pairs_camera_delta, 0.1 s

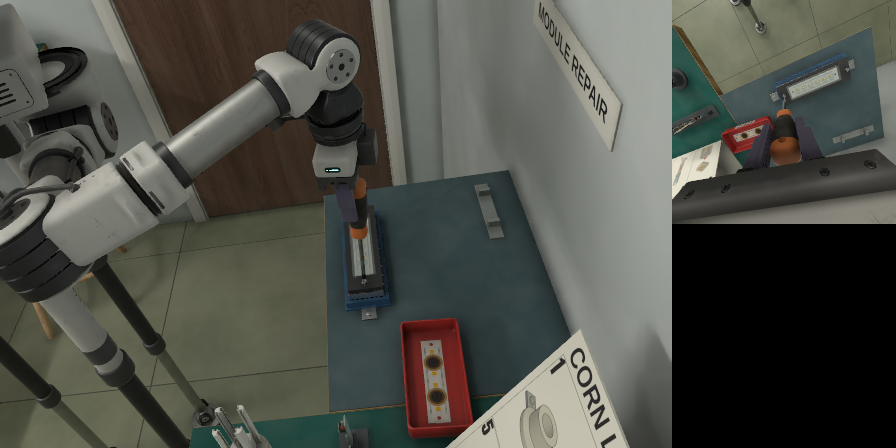R 20 -29 798, 16 70 70, 14 -72 68, 31. Camera 759, -16 -70 -70

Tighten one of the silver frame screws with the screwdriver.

position x=-1 y=+0 z=-1 rotation rx=+0.2 ry=-0.1 rz=+0.1 grip=-10
